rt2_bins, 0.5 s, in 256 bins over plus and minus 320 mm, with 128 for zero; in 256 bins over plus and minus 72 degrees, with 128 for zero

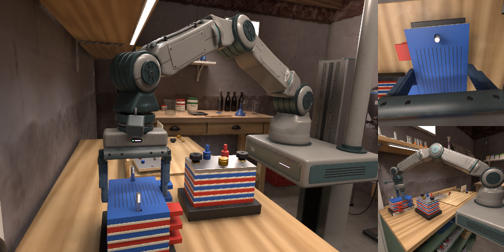R 652 316 974, 0 0 -100, 100 2 0, 99. Base. Camera 680 756 1180, -28 -95 -17, -96 27 4

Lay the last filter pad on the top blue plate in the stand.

0 128 128 133 128 128 128 0 128 128 128
